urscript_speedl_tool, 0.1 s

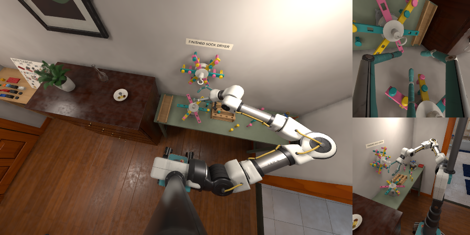R 159 772 465, -53 75 40, -68 -66 33, 60, tips 0 -36 199, 32 18 199, -31 18 199. Base. Camera 1853, -1 93 36, 100 1 0

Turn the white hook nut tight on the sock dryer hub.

speedl(in_tool([0.087, 0.017, -0.029, 0.70, -0.01, -1.15]), a=5)
rq_move(167)
set_thumb([0.000, 0.000, 0.000])
set_index([0.000, 0.000, 0.000])
set_middle([0.000, 0.000, 0.000])
set_base([0.000, 0.000, 0.00])
